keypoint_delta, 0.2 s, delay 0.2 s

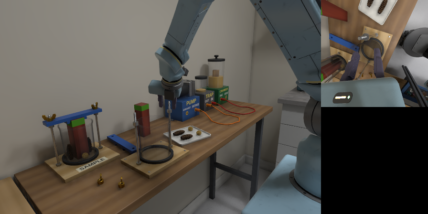R 33 209 733, 1 90 44, 95 13 -27, 36. Base. Camera 406, -1 28 96, 100 4 0

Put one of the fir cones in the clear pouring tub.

R535468585470506468459520447 B500500500
